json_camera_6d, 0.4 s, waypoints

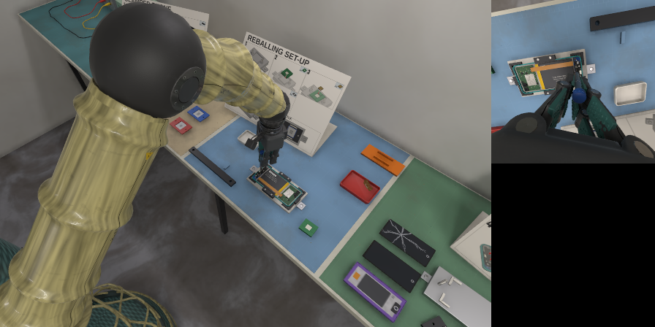R 71 -15 946, 0 59 81, -35 -76 55, 8. Base. Camera 856, -1 -58 -81
{"arm": {"position": [0.071, -0.015, 0.946], "rotation": [-0.936, 0.284, -0.206, -0.351, -0.758, 0.550], "gripper": 0.008}, "base": [0.000, 0.000, 0.000]}

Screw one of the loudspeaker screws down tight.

{"arm": {"position": [0.057, -0.026, 0.953], "rotation": [-0.269, 0.783, -0.561, -0.963, -0.217, 0.160], "gripper": 0.007}, "base": [0.000, 0.000, 0.000]}
